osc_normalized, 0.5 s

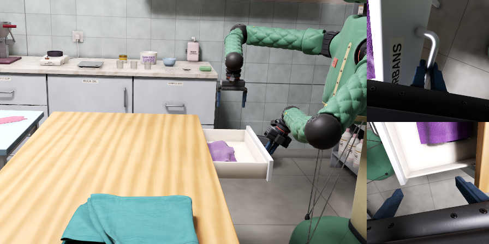R 616 -97 881, 0 0 -100, 100 1 0, 110. L 479 103 702, 47 0 -88, -88 1 -47, 12. Base. Camera 996 1898 1375, -7 -96 -28, -100 6 4

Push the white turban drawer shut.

[0.000, 0.000, 0.000, 0.000, 0.000, 0.000, -1.00, 0.272, -0.001, 0.000, -0.002, -0.123, 0.001, 1.00, 0.000, 0.000, 0.000]
